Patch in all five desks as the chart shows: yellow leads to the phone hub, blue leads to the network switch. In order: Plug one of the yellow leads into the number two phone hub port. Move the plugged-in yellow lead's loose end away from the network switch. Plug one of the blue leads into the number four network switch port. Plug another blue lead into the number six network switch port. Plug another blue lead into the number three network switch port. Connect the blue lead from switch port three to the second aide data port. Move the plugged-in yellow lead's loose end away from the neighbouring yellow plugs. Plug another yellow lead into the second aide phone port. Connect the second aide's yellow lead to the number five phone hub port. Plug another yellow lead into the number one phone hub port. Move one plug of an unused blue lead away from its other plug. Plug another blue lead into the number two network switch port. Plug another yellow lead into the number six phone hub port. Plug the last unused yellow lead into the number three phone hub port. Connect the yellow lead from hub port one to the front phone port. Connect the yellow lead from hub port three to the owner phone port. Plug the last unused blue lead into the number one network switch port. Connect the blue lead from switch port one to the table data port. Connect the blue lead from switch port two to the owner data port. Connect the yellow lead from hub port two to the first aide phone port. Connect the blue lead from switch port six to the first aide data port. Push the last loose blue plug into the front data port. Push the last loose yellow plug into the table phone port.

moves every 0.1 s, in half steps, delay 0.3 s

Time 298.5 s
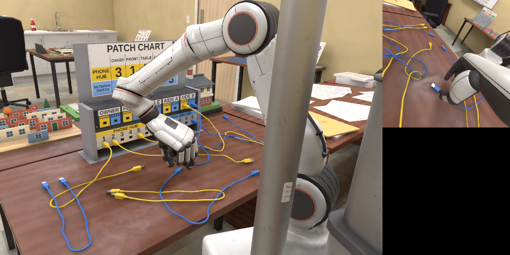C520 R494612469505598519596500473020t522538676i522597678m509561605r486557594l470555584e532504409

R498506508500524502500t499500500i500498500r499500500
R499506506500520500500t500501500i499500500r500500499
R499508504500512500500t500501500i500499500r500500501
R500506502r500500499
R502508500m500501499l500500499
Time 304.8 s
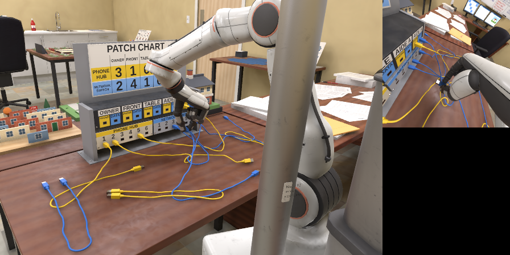C520 R500596514489598515581500559000t523553675i524582677m510564588r486562579l469560572e546499407

R490516514
R495508505t505531487i504470486
Rt504524491i502476490m499501499r500500499
R502498499501500502500t503517494i501483494m499501498r500501498l500500499
Rt503513496i502488496m500501499
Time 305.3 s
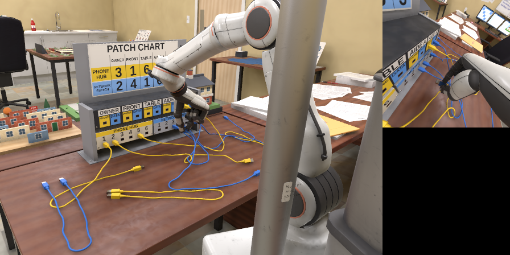C520 R498600520488598515577500564000t523553675i524582677m510564588r486562579l469560572e544501411

R502498499m500500501r500500499
R500500500t503512496i502489496r500500501l501500501
R491504510502498500500t502510497i501490497
R478512523503496503500t502509497i501491497
R467518535505494503500t501508497i501492497m500499501
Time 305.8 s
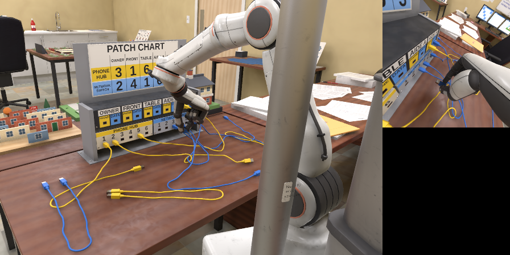C520 R497600520487598516577500564000t524552675i523583677m509565588r486562578l468560571e544501411

R461518540505494505500r500499500
R464514538505494505500l501499500
R471508534t500510497i501490497
R480500524503498503500t501512496i502488496
R488498516t501514495i502486495
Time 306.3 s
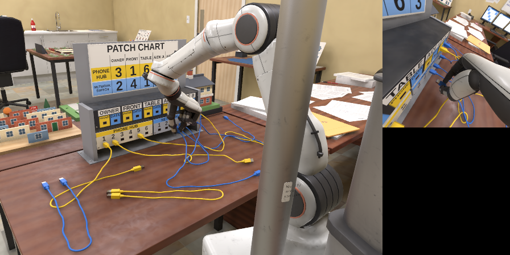C520 R487605530484597518574500567000t524552675i523583677m509564589r486561579l469560572e538505418

R496496507t501514496
Rt501506498i501494498
R502498499t501505499
hold
Rt500506499
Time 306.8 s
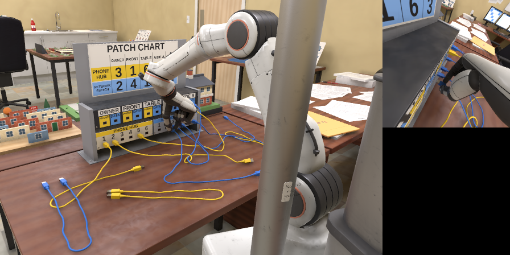C520 R485605534483597519573500568000t523552675i523583677m509564589r486561579l469559572e536507421

R498498500500496500500
R494498500500492500500
R493498502
R497496505
R497498505500498500500
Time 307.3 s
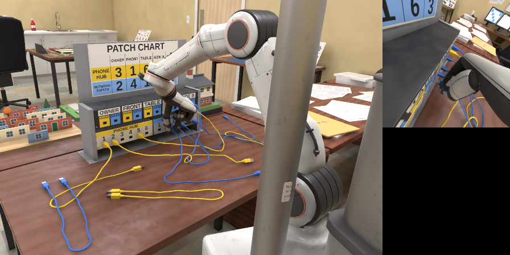C520 R484605534482597518571500570001t523551676i523583677m509564589r486561579l469559572e536507421

R499498506
R499498504
R500496502
hold
hold
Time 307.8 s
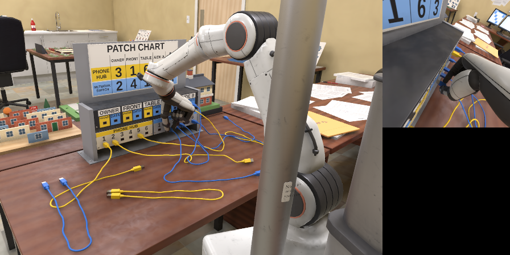C520 R483605535482597518570500571001t523551676i523583677m509564589r486561579l469559572e535508422

hold
hold
R500498502501504502500t501509497i501492498
R497498503501508502500t500510497i501491498
R495498505500508500500t501512496i501489497
R495498505500506500500t502514495i502485495
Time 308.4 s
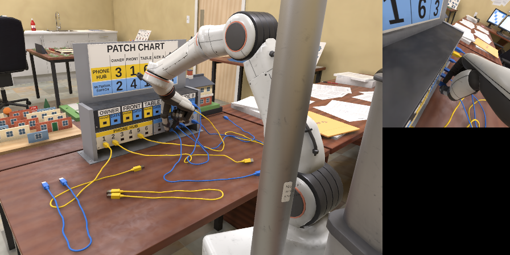C520 R482605536482597519571500570001t523551676i523583677m509564589r486561579l469559572e535508422

R498500501505502505500t504517494i503482493
R500500498510500509500t505519493i504479492
R501500496509500506500t505522492i504477491
Rt505525491i505475490
hold
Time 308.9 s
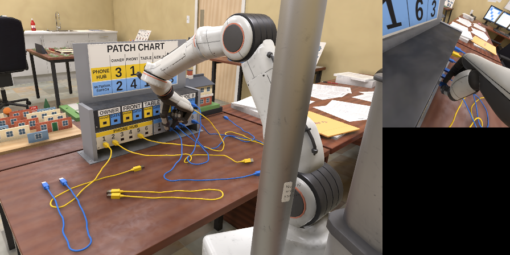C520 R482605537480595523574500567000t521553675i523583677m509564589r486561579l469559572e534508422

hold
Ri503474489
R498496500
R500496500t502512496i501486495
R502498499t499500500i499500500
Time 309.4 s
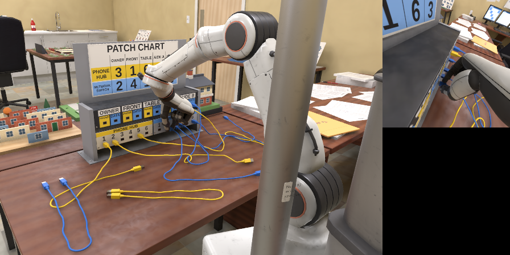C520 R482605536479595524575499567000t522554675i526583677m509564589r486561579l469559572e535508422

R505498497t500499500i500501500
Rt500499500i500502500
R505498497t500498500i500502500
R510500494500502502500
R513504491500504502500i500501500
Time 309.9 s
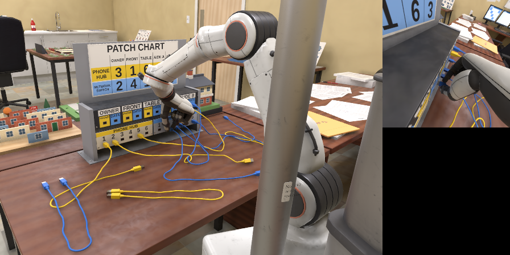C520 R482605536479595524574499567002t522552676i525585678m509564589r486561579l469559572e535507421

R515506491500504502500
R515506491498504500500i500503500
R515504491498504500500t500501499
R510502494
Ri499500501
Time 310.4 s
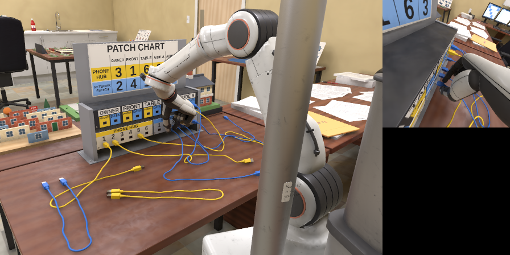C520 R485606534479595524576500564004t522550676i525586677m509564589r486561579l469559572e536507420

Ri500501501
hold
Ri500501500
R502498499t499500502i497498501m500498517r500496515l501496513
hold
Ri498497500
Rt500504500i500494500
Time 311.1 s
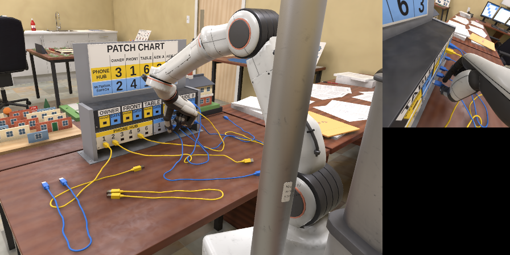C520 R486607534479595524577501564002t522550676i523586678m509561597r486558587l469556578e536506420

Rt500506500i501494500
hold
Rt500500499i501494500
Rt501508497i501491497m500500499r500500499l501500499
Rt503524491i504476490m500500496r500500496l501501497
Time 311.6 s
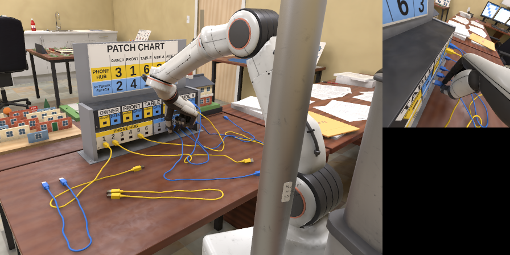C520 R486607534479595524577501564000t521554677i523580679m509562606r486557594l470555585e536506420

Rt504540483i507462480m500499495l501501496
R500498498t505543481i508459479m500500495r500500496l501501496
R497498497m500500495r500500496l501501496
R492498498m500500495r500500496
R494498500m500500496r500501496l500501497
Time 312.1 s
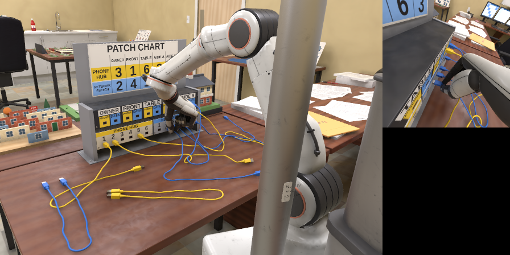C520 R486607534479595524577501564000t521556676i523577678m509561600r486557589l470556580e536506420

R493496504i508458478m500500496r500501496l500501497
R490496506m500500496r500501496l500501497
R488496507501500502500
R486496507m500501496r499501497l500501497
R484494508
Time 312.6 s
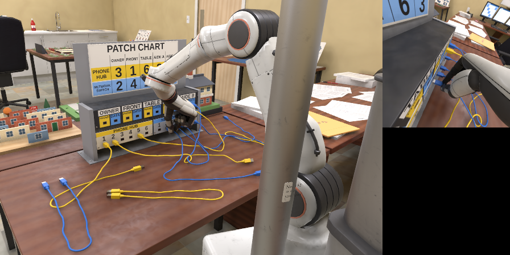C520 R485607534480595524577501563000t520557676i523578679m509562593r486558583l470558575e536507421

R483494510
R481496512m500501498r500502498l500501499
R481496512
R479496511
hold
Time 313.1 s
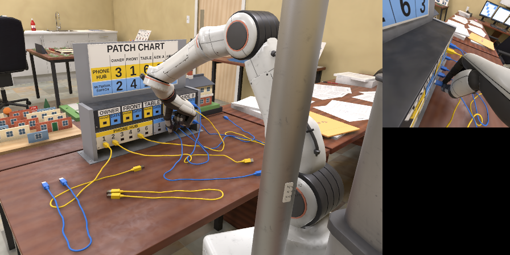C520 R484607534480595524578501562000t518558676i523578679m509563590r486559581l469559573e535508422

hold
R479496511
R479496509
R482498508
R479498509
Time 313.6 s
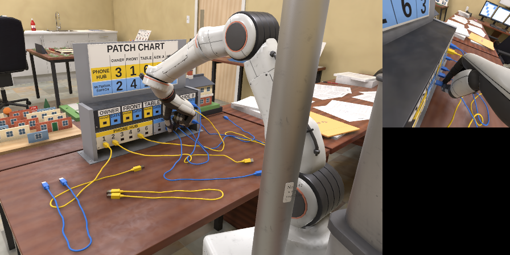C520 R483606535480595524578501562000t518558676i523579679m509564589r486560580l469560572e534508422

R479498509
R479498509
R479498511
hold
hold
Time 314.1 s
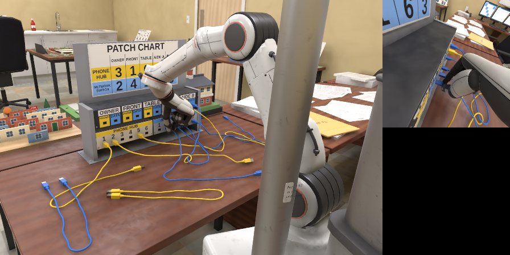C520 R483606535480595524579501562000t518558676i523579679m509564589r486560580l469560572e534508422

R491500504t508534484i508461481m500500501r499501501l501499501
R501502496t505512494i503483492m500500503r500498503l501498505
R501500496t503487500i500509498m500498509r500498507l501497509
R499496498t502478501i499518499m499498514r500497512l501497510
R492480498t501476502i498520500
R495464497500502500500t500486501i498515501m499500507r500499506l501499504
R513456481500514500500t500496500i499506500m500500503
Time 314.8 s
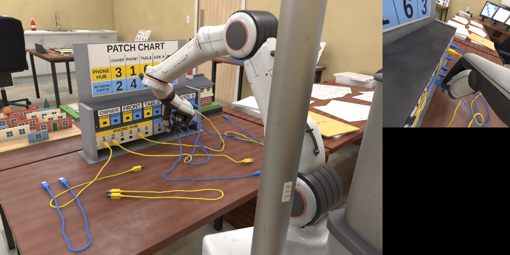C520 R483606534479595525577501563000t521554675i523582677m509562595r486558585l469557579e535507421

R534454461498526500500t500501500i500499500r500500501
R558464457498538500500
R575480465499544498500i500498500
R580490477497548497500
R576496484496550499500
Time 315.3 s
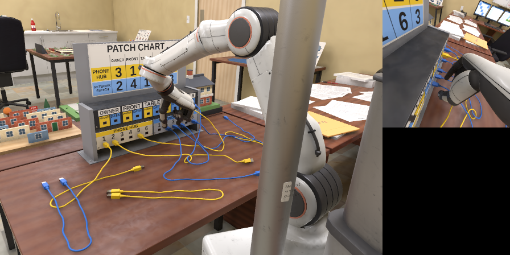C520 R487596529482595527585501552024t521535677i522599678m509561605r486557593l470555584e537504416

R573498489496550499500
R570500493497550497500
R567500494497550497500
R565500496496550499500
R563500497496550499500
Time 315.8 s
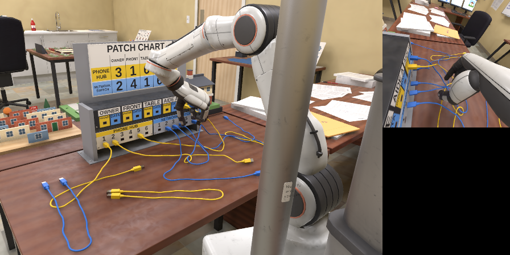C520 R507594524495595530600502510023t521536677i522598678m509561605r486557593l470555585e538505419

R561500496496550499500
R561500496496550499500
R561500496496548499500
R561502496498548500500
R561502496498550500500
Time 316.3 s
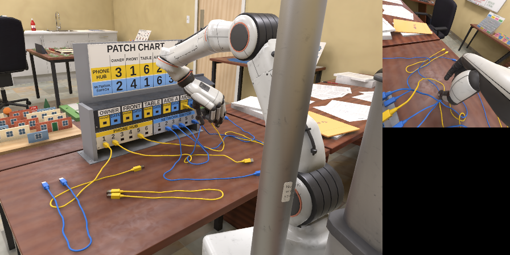C520 R526594522510596526591501459023t521536677i522598678m509561605r486557593l470555585e539510429

R559502496498550500500
R559502496498548501500
R559504496498548501500
R561504496498548501500
R559506496498548501500
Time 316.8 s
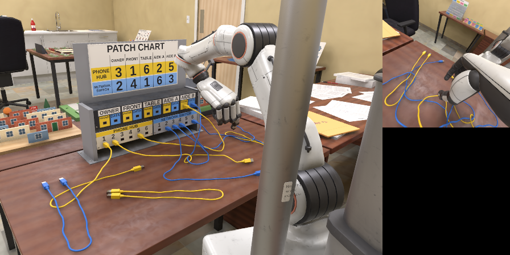C520 R540595521519596518567501426023t521536677i522598678m509561605r486557593l470555585e543515439

R561506496498548501500
R561506496500548502500
R563506495500548502500
R563508495500546502500
R565508496500548502500
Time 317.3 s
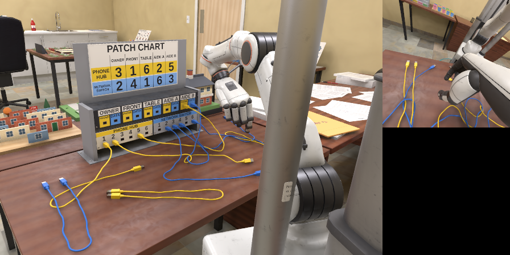C520 R556596520523597507526500404023t521536677i522598678m509561605r486557593l470555585e552521448

R567508494500548502500
R569510495501548502500
R574510494501546502500
R578512493501546502500
R586516493501548502500
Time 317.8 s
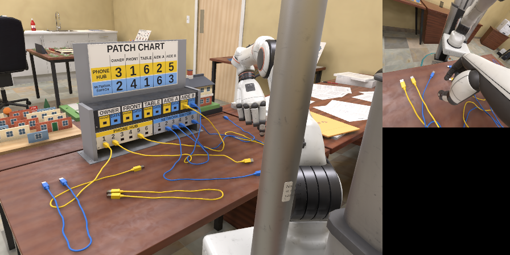C520 R574599518521598496480500402023t521536677i522598678m509561605r486557593l470555585e565525453

R588522493501546502500
R572536493502536500500
R547546495502524500500
R521542497502512500500
R505530497
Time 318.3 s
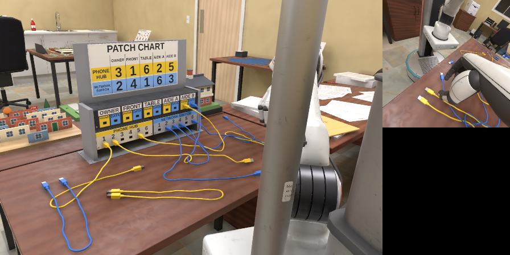C520 R597605516515598487438499422023t521536677i522598678m509561605r486557593l470555585e581530455

R496514499
R498502500
hold
hold
hold
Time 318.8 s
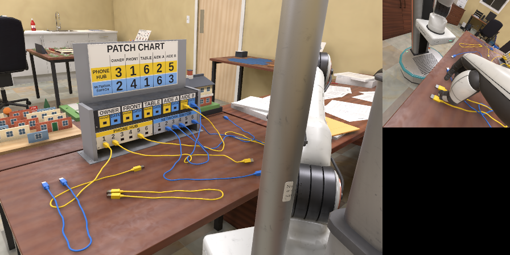C520 R600613516514598486433499426023t521536677i522598678m509561605r486557593l470555585e583531455

hold
R497498497
hold
hold
R499498498
hold
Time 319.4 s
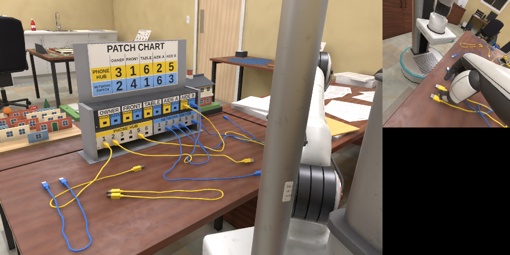C520 R600612516514598487434500425023t521536677i522598678m509561605r486557593l470555585e583531455

hold
R499500498t500505500i500496500
R496506499500498500500
R494508499500496500500t500504500i500496500
R494510499500496500500i500499500m500500499
R497508497500496498500r500500499l500500499
R499508498t500501500m500501500r500500501l500501500
R500506498i499499500m500500499r500500499l500500499
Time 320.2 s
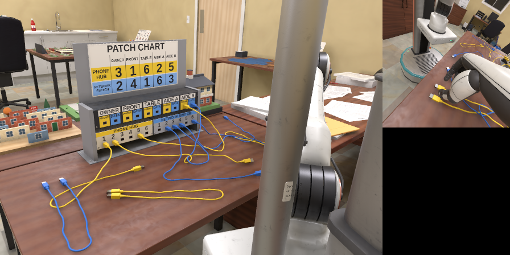C520 R599615516515598487436500424016t521540677i522594678m509561605r486557593l470555585e582531455

R500508498
R500508498m500500501r500501500l501500500
R499508498t500499500i500499500r500500501
R499508498i500499500l500500501
R500508498
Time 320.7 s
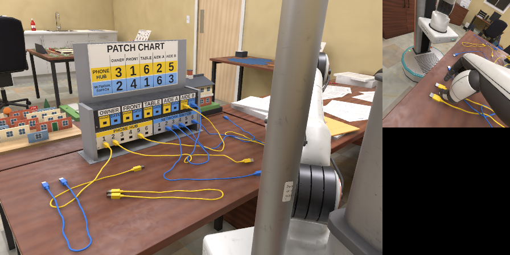C520 R599617516516598487436500423015t522541677i521594678m509561605r486557593l470556584e582532456

R500506498
R499498498
hold
R500498498
hold
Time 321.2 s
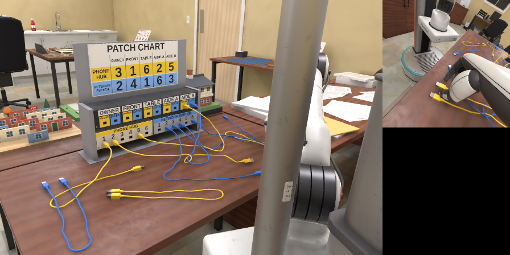C520 R599618516516598487436500423016t522540677i522593678m509562605r486557594l469555585e582532456

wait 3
R500502498t500504500i500496500
R500504498t500505500i500495500
R499504498t500505500i500495500
R499506498500500502500t500506500i500494500
Rt500507499i501495500
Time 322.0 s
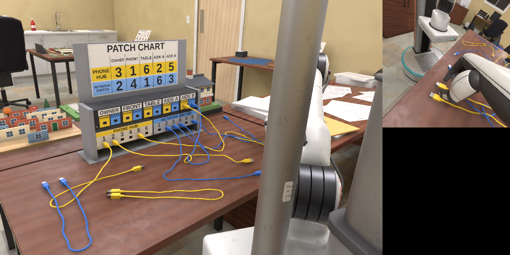C520 R599618516516598488436501423013t521542677i522590678m509562605r486557594l469555585e582532456

Ri501494500
R497508495498504501500t499508499i500494500
R497508495498506501500i500495500
R499510496i500494500
R497514495t500508499i501494500
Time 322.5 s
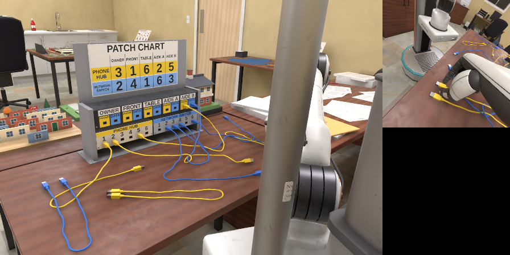C520 R599619516515598488435501424006t522545677i523582678m509562606r486557594l469555585e582532456

Rt500506499i501496499
R497514495498500501500t500511497i501492497m500500497r500501497l501500498
Rt500516495i502488495m500499495r500500496l501501496
Rt500517495i502486495r500500496
R498512493t501520493i503483493m500500495r500500496l501501496
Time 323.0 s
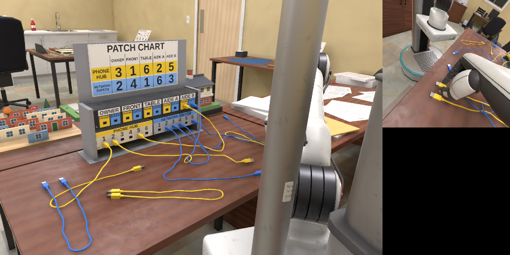C520 R599619517516598488434502425002t522547677i523578679m509562604r486557592l470556584e582532456

R498502493t502532488i505472487m500500495r500500496l501501497
R498492493t504541483i507465482r500500496l501501497
R499478496i507464481m500500496r500501496l500501497
R500468498t505533487i504469485m500500496r500501496l500501497
R499478498t505526491i504476490m500500496r499501496l500501497
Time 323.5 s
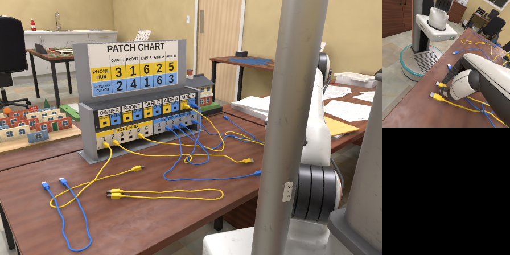C520 R599618516515598487434500425000t521549676i525578678m509561597r486557586l470557578e582532456

R499492498t505523493i504479492m500500496r499501496l500501497
Rt504522493i503480492m500501496r499501496l500501497
Rt504519494i501482493r500502497l500501497
Rm500502498
Rr500502499
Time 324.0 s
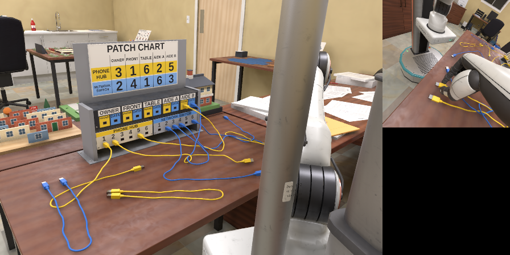C520 R599614516515598487434500425000t521549677i524578678m509562590r486558580l469559573e582531455

R494490499
R486476497
R468466494500490500500
R445468490500478500500
R425472488500466500500t503521494i503480492r499501500l500500501
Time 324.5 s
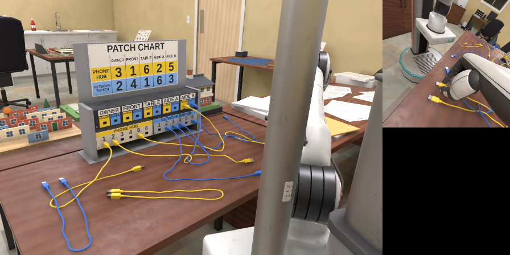C520 R597611516515598487434500425001t522549677i524579678m509564589r486560579l469560572e582530455

R419474486500456500500t504525492i504476490
R419474486498452500500t504529490i504472488
R425478488498452500500t505532487i505469485
R431482487498452500500t505535485i503465482
R435482488500452500500t506538484i503461480
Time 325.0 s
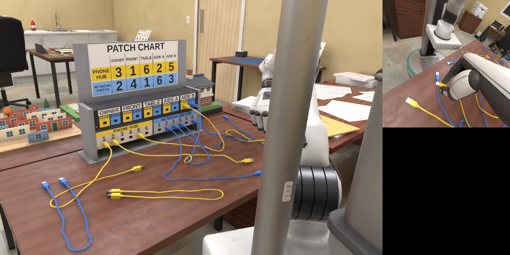C520 R577604513518598494467500406000t522550677i528578679m509564589r485561579l468560572e569522450

R439482489500454500500i507462481
R441482487498454500500
R445484488498452500500t507539483
R447486491500452500500
R445486490500452500500
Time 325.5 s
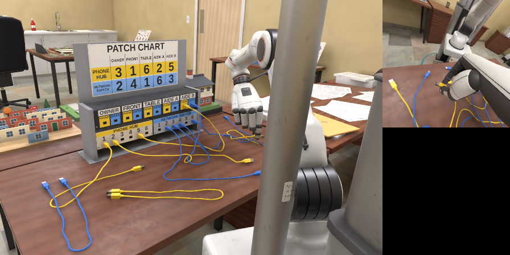C520 R560599511520598503512500401000t521550677i523578678m509564589r485561579l468560572e556516443

R447486489498454500500
R449488489498454500500
R449488491500452500500
R449490489500454502500
R449492489500454502500
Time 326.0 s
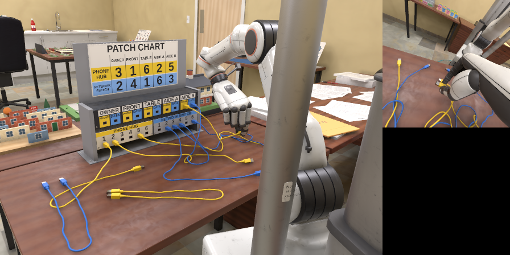C520 R547596509517598510551500414000t522550676i523578678m509564589r485561579l468560572e547511434

R449492489502452500500
R449492489502452500500
R449494491500452500500
R449496491500454500500
R449496489500454502500
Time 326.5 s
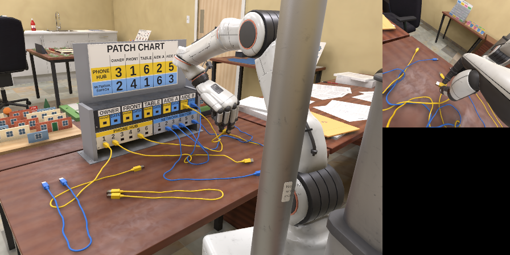C520 R530594507510598517587500450000t522550676i523578678m509564589r485561579l468560572e543506424

R447496489501452502500
R447498491502452500500
R445498490500452500500
R443498490500452502500
R441498489501452502500
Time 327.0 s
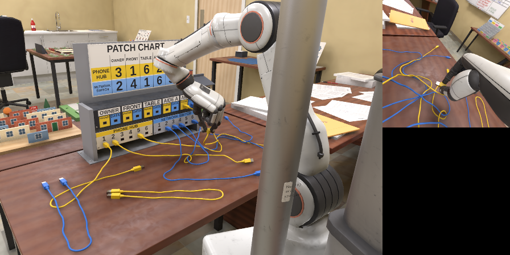C520 R517594505503598520599499489000t522550676i523578678m509564589r485561579l468560572e542502414

R439498489501452502500
R434498490500454502500
R428500490500452502500
R422502491500452502500
R423508495501460502500
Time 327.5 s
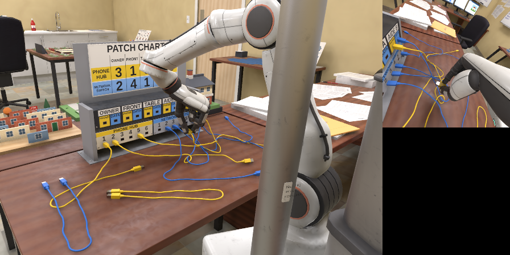C520 R499594503494598519594499534000t522550676i523578678m509564589r485561579l468560572e543500407

R431512504501470502500
R450518510499482504500
R472518514499492504500
R491514512
hold
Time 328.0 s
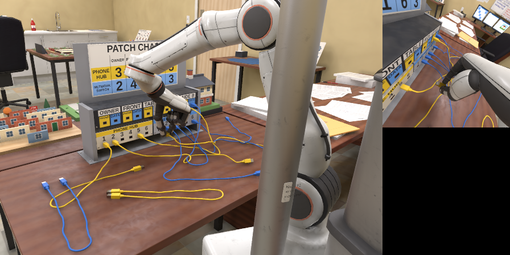C520 R479598503488598515577500563000t522550676i523578678m509564589r485561579l468560572e539501407

Rt507531488i506469486m500501499r500501499l501500499
R502498499t506524492i504476490m500501498r500502498l500501498
Rt505517495i503482493
Rr500500499l501500500
Rt504519494m500500501r500499501
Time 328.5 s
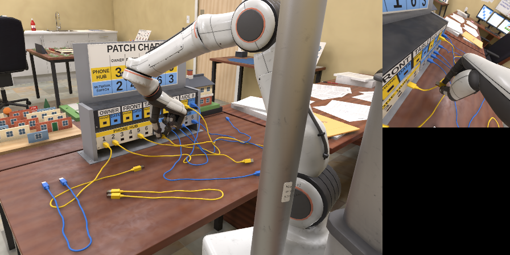C520 R478600505487598515577500564001t522550677i523579678m509565588r486562578l468560571e538502408

R504498499
R506498500
hold
hold
R500498502
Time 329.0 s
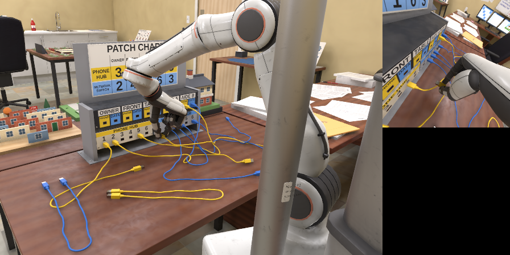C520 R478600505487598515577500564002t523549677i523579678m509565588r486561579l469560571e538502408

R490506514502500500500t503516495i503484494m500499501
R481514526503500503500t502515496i502485495
R472522536503498505500t502514496i502486495
R467520541505498505500l501499501
R470514538
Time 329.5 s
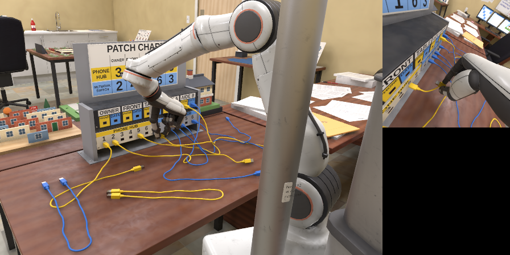C520 R476602508487598516577500564001t523549677i523579678m509564589r486561579l469560571e535503410

R476506531503500503500t503516495i503484494
R486502523t502518494i503482493
R492498515t502516495i502484494
R497496505t502511497i502489496m500500499
hold
